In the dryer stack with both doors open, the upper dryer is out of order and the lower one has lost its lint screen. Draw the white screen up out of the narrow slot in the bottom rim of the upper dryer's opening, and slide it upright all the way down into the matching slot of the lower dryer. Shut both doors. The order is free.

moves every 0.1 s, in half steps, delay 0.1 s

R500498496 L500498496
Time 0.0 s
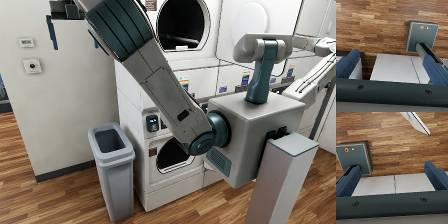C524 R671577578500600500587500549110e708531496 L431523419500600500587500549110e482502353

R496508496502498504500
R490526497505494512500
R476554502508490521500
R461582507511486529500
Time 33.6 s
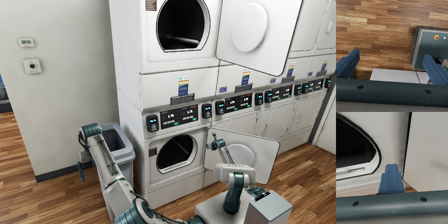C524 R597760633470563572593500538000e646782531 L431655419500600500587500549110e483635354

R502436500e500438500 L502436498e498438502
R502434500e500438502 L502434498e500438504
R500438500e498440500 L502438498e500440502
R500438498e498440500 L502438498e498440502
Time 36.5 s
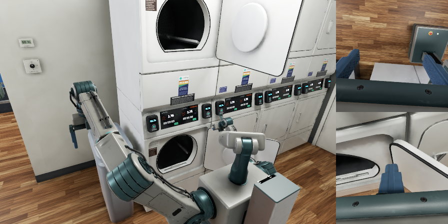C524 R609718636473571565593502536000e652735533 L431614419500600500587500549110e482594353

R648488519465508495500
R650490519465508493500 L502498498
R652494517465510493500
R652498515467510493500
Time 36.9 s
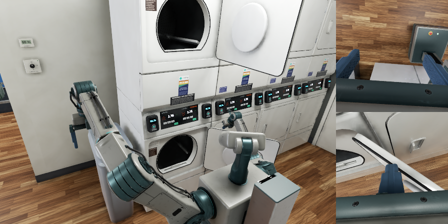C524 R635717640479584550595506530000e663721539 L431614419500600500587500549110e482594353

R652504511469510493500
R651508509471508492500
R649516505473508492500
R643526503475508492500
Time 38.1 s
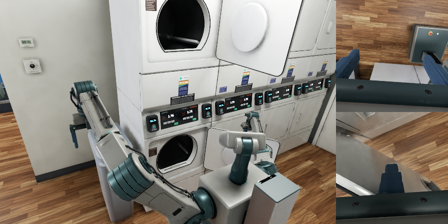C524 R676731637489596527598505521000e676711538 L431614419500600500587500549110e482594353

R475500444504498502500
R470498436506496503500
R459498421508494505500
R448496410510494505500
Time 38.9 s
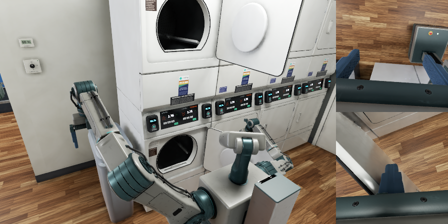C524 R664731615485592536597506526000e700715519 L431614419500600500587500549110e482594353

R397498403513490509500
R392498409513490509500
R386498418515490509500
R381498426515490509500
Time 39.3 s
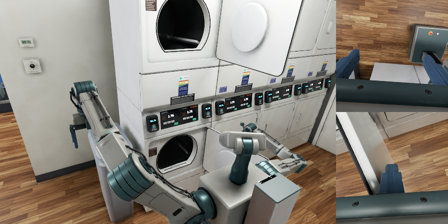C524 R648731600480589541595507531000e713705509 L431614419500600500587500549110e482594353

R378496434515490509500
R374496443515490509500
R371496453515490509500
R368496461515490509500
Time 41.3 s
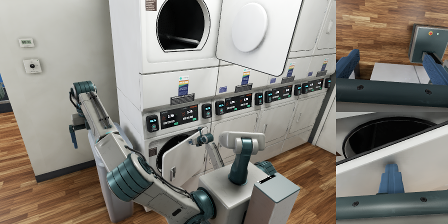C524 R550731602448558562581512557000e614759509 L431614419500600500587500549110e482594353

R443498559509494507500
R454498552509496507500
R466498545
R471498539507498505500
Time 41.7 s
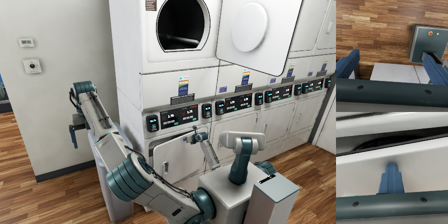C524 R540731611444553563579513560000e607755512 L431614419500600500587500549110e482594353

R477498532504498504500
R482498526504498504500
R486498521
R490498519502498502500
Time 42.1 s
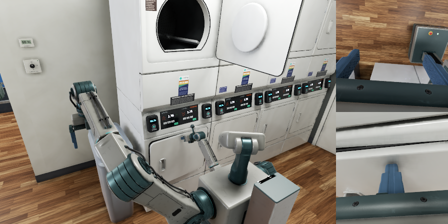C524 R535731616442551564578513561000e604752514 L431614419500600500587500549110e482594353

R493498513
hold
hold
hold
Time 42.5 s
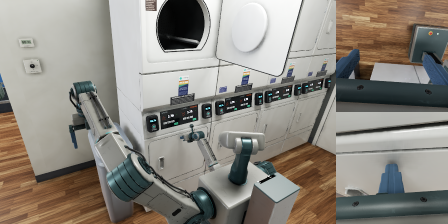C524 R534731618441550563578513562000e604751515 L431614419500600500587500549110e482594353

hold
hold
hold
R504498500
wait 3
R514490479
R526482458
R541470436502500502500
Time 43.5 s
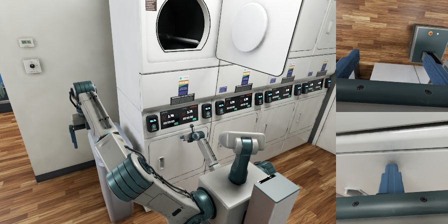C524 R535731618441550563578513562000e604751515 L431614419500600500587500549110e482594353

R552456431
R558430447504496504500
R563406468507496505500
R566386492509494507500
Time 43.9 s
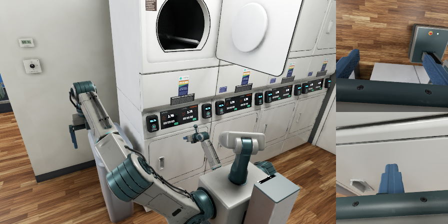C524 R542725608441549564577513562000e609755512 L431614419500600500587500549110e482594353

R569372508511492507500
R570364516511492509500
R572360518513492509500
R572358518513492509500
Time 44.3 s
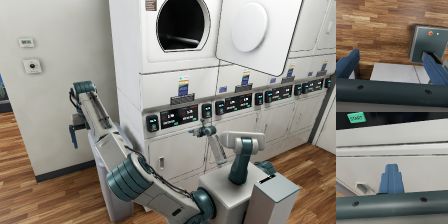C524 R553705609436543564574513566000e621748524 L431614419500600500587500549110e482594353

R572358518513492509500
R572360518513492509500
R574362516513492511500
R576362515513492511500
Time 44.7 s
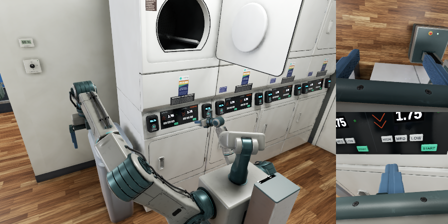C524 R562686611432536564571512569000e630739532 L431614419500600500587500549110e482594353

R577362513515490511500
R577360513515490513500
R577360511515490513500
R579360511515492513500
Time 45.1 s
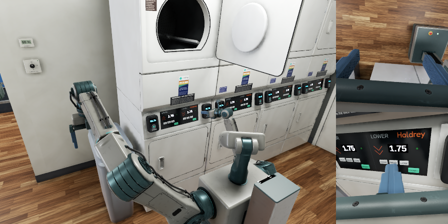C524 R575662614426526563567510574000e644723542 L431614419500600500587500549110e482594353

R579362509515490513500
R581362507515490515500
R581364507515490515500
R583364505518490517500
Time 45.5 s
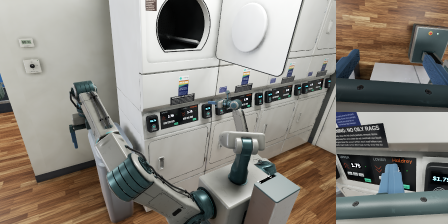C524 R586644616422518561562509578000e651713545 L431614419500600500587500549110e482594353

R585364503518490517500
R587364502518490519500
R588364500518490519500
R590366498518490519500
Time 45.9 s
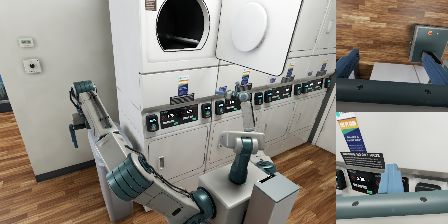C524 R600621618418504556557507582000e660697548 L431614419500600500587500549110e482594353

R590366496518490519500
R592368494518490521500
R594370492518488523500
R595372490518488523500
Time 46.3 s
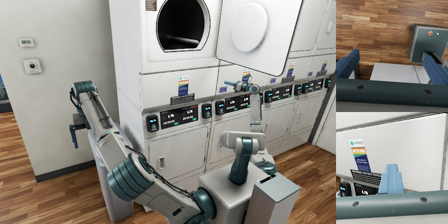C524 R612603618415492552552505585000e662688549 L431614419500600500587500549110e482594353

R597372487520488524500
R595370486518490524500
R587368484518490523500
R565372484514492517500
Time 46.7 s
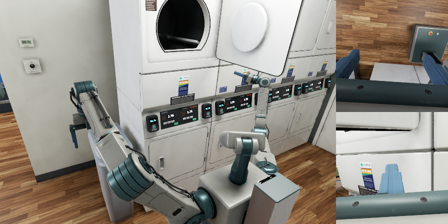C524 R629581617414475544545503589000e664671549 L431614419500600500587500549110e482594353

R535382485509494511500
R500404482
R476428476502500504500
R457456470
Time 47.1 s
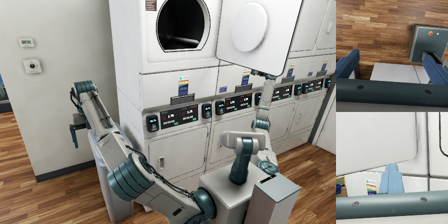C524 R635565615414468539541501591000e661658548 L431614419500600500587500549110e482594353

R447474463
R436488455500504500500
R427492448500506498500
R417496443500506498500
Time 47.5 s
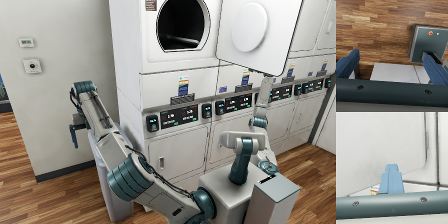C524 R626560609415467541543501590000e656659550 L431614419500600500587500549110e482594353

R406496440500506498500
R390496435500504496500
R384494438500506496500
R385492446500506496500
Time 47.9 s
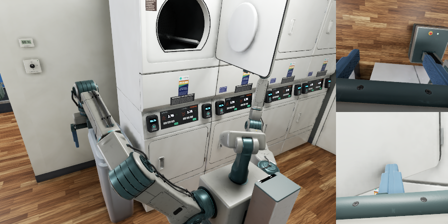C524 R615560603416468544546501589000e651663552 L432614420500600500587501549110e482594353

R386496462500508498500 L500498496
R387498476500508498500
R386500486500506498500
R383498492500506498500
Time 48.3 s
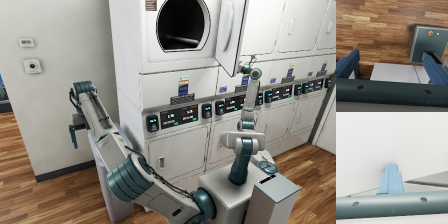C524 R595559595418470548550501587000e635665553 L431614419500600500587500549110e482594353

R381496496500506496500
R380496503500506496500
R383496512500506496500
R386496522500508498500
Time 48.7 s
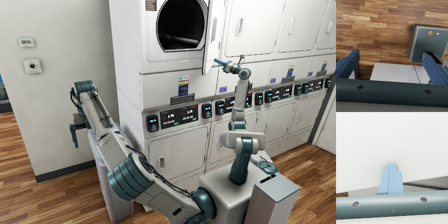C524 R579559595418471550553500585000e623664553 L431614419500600500587500549110e482594353

R388498532498508498500
R391498538
R395498543500506498500
R404496547500506498500
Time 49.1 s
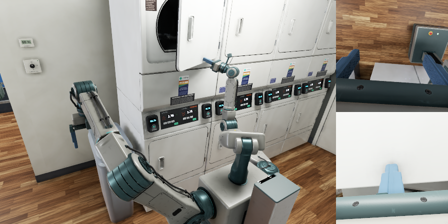C524 R559559600420473554556500583000e605661549 L431614419500600500587500549110e482594353

R414498548500506498500
R428498545500506498500
R441498541
R453498538500504500500
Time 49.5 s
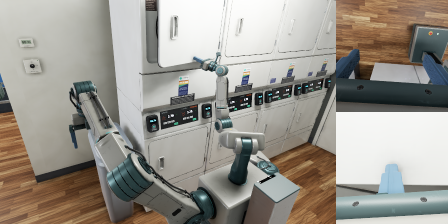C524 R545559607421474556558499581000e598657546 L431614419500600500587500549110e482594353

R463498535498504500500
R471496531
R474498526
R478498522500502500500
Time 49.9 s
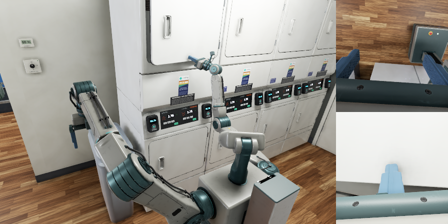C524 R539559612422474558560500580000e595655544 L431614419500600500587500549110e482594353

R480498520
R483498518500502500500
R487498515
R493498509500502500500
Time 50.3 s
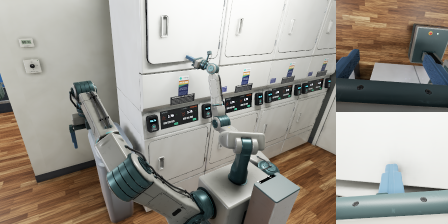C524 R535559616423475558560500580000e594652543 L431614419500600500587500549110e482594353

hold
hold
hold
hold
hold
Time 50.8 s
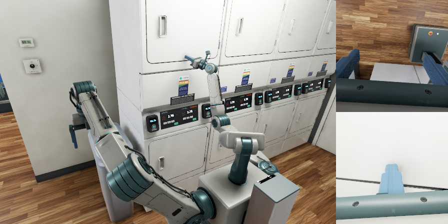C524 R534559617423475559561499579000e593651542 L431614419500600500587500549110e482594353

R511502485
R519506468500500500540
R533516443500500500540
R545522422500500500540
R556528403500500500540
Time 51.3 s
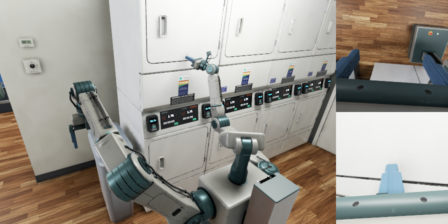C524 R536561612423475559561499579000e593658544 L431614419500600500587500549110e482594353

R561532392500500500540
R561532392500500500540
R555530399500500500540
R547524418500500500540
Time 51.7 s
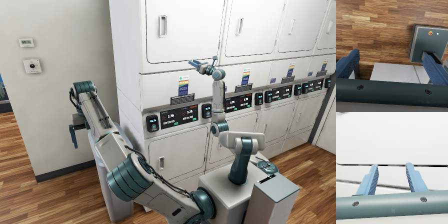C524 R544565598423475559561500579054e594667546 L431614419500600500587500549110e482594353

R537518437500498500535
R523510460
R514504479
R507500491
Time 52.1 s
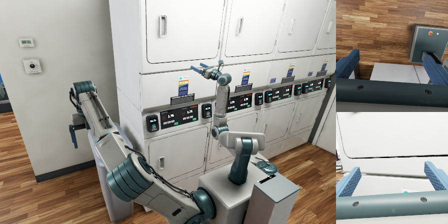C524 R550569587423475559561500579110e596672547 L431614419500600500587500549110e482594353

hold
hold
hold
hold
